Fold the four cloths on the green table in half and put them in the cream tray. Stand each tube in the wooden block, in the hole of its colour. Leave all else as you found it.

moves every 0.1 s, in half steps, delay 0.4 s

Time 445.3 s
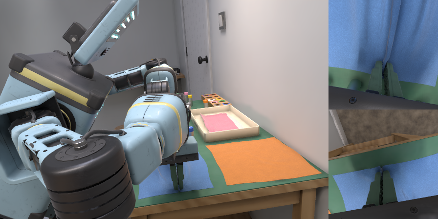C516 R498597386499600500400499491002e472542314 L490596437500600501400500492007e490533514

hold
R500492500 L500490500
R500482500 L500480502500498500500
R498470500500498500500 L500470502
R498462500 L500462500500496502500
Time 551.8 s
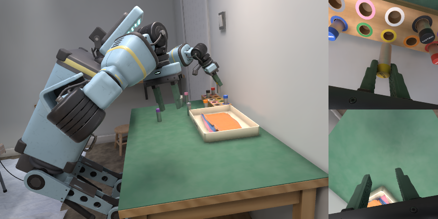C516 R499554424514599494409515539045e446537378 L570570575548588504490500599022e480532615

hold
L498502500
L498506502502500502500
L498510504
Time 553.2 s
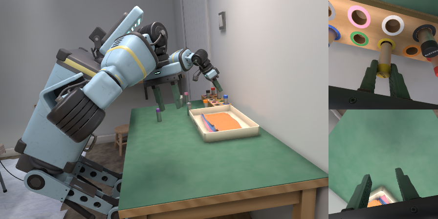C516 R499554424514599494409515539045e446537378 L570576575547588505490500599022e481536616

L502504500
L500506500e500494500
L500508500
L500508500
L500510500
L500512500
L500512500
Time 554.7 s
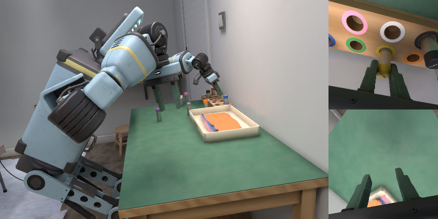C516 R499554424514599494409515539045e446537378 L570582575547588505490500599022e481537616

L500500500
hold
hold
hold
hold
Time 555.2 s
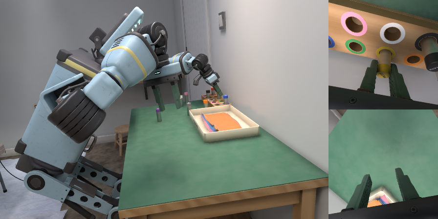C516 R499554424514599494409515539045e446537378 L570582575547588505490500599022e481538617

hold
L500500500500500500518
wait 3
L500496500
L496490500
L494482499
L492476499
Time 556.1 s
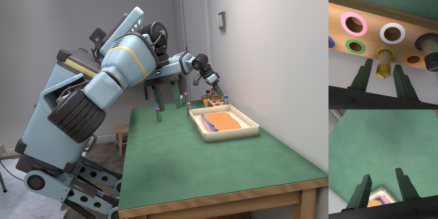C516 R499554424514599494409515539045e446537378 L570582575547588505490500599040e481538616

L490472499
L488472499
L490474499
L492478499
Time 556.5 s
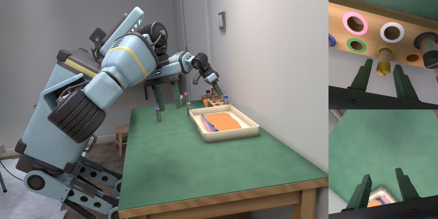C516 R499554424514599494409515539045e446537378 L570580575547588505490500599040e480537617

L494488499
L498496500
hold
hold
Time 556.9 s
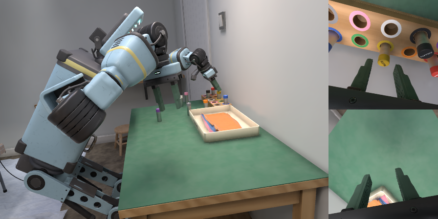C516 R499554424514599494409515539045e446537378 L568574575548588505490500599040e479534618

hold
L491494489500502500500
L478490474
L466486458500504500500
L459484450500504500500
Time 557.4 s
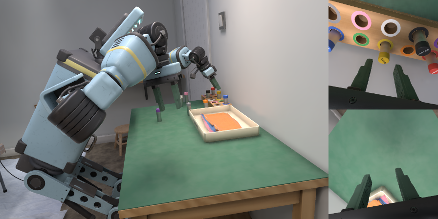C516 R499554424514599494409515539045e446537378 L567573575547588505490500599040e479533618

L453486445500506500500
L451492443500506500500
L451500443500506500500
L452504441500506500500
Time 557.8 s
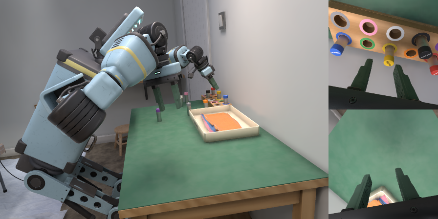C516 R499554424514599494409515539045e446537378 L563571570548588504492500600040e479532619

L451510443500506502500
L453514445
L464514456498504500500
L473510467
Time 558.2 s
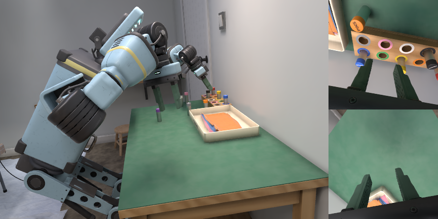C516 R499554424514599494409515539045e446537378 L552569558548588503496500600040e479530618

L485506485500502500500
hold
hold
L500500500
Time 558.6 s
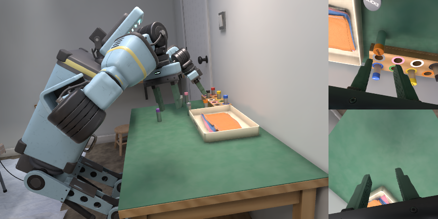C516 R499554424514599494409515539045e446537378 L543572547548588501499500600040e480530615

hold
L502506500
L506514501
L510522499
L512526499
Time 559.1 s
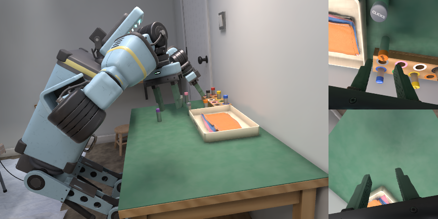C516 R499554424514599494409515539045e446537378 L541573545548588500500500600040e480530614

L512530499
L512530499500500502500
L512528499
L512528499
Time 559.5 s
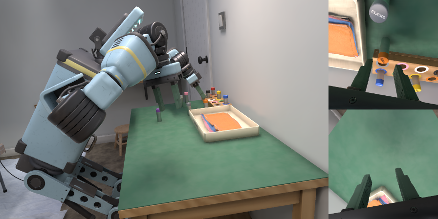C516 R499554424514599494409515539045e446537378 L543576545548588500500500600040e481531614

L510522501
L508516501
hold
hold
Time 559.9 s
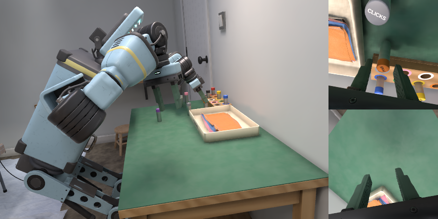C516 R499554424514599494409515539045e446537378 L545582545547588500500500600040e482535613

hold
L500500500500500500496
hold
L500500500500500500496
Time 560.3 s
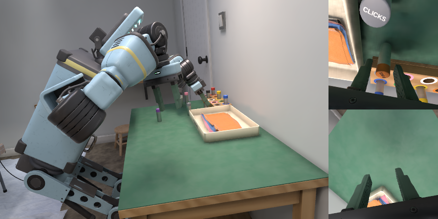C516 R499554424514599494409515539045e446537378 L547585545547588500500500600040e482537612

hold
L500500500500500500496
hold
L500500500500500500496
hold
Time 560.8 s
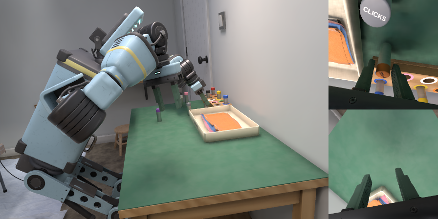C516 R499554424514599494409515539045e446537378 L547585545547588500500500600032e482537612

L500500500500500500496
hold
L500500500500500500496
hold
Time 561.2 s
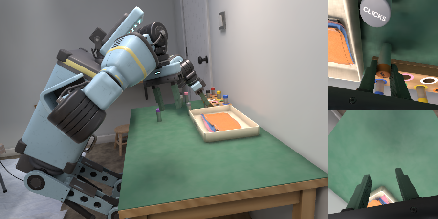C516 R499554424514599494409515539045e446537378 L547585545547588500500500600024e482537612

L500500500500500500496
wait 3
L500486500
L500468500e496478502
L500448500498500498500e496468498
L500438502
L503430506500498498500
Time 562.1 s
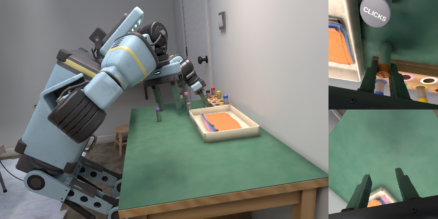C516 R499554424514599494409515539045e446537378 L547585545547588500500500600022e482537612

L507434515
L515440532500494500500
L525450551500492500500
L534468568500490500500
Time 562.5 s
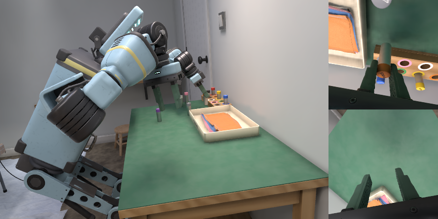C516 R499554424514599494409515539045e446537378 L547573545548588500500501600022e481531612

L539484578500488500500
L544496587500486500500
L544500589500484500500
L544500589500484500500
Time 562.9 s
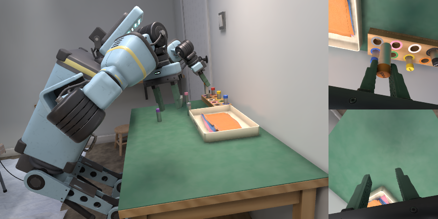C516 R499554424514599494409515539045e446537378 L551561553548588502496500600022e480526614

L544502589500486498500
L537510576502488498500
L530518561502490500500
L522530544500492500500
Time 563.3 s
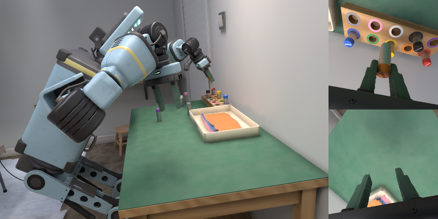C516 R499554424514599494409515539045e446537378 L560560572547588507485501599022e477526618

L515538532
L508542519
L503540506500498500500
L500532500
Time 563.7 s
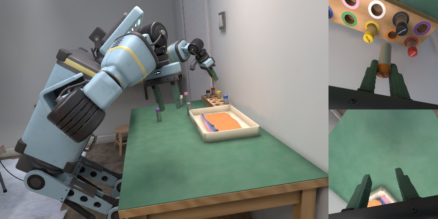C516 R499554424514599494409515539045e446537378 L567563587547588511477500597022e477529621

L500522498
L500512500
hold
hold
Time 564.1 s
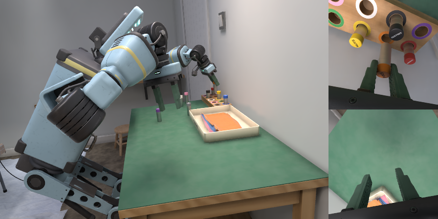C516 R499554424514599494409515539045e446537378 L569572590547588512475501597022e477533622

hold
L500502498
L500506498500502500500
L500510498
L500510500
L500510500
